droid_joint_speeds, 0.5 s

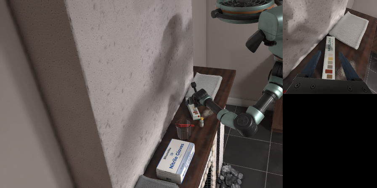R joints -21 58 98 106 105 48 26, 301 -408 68, -19 -71 -68, -96 27 0, 62. Torso joints 824. Camera 990 859 1096, -24 -80 -54, -93 36 -12

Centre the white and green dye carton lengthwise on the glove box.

[0.12, -0.12, 0.07, -0.22, 0.07, -0.14, 0.10, 0.30, 0.000]
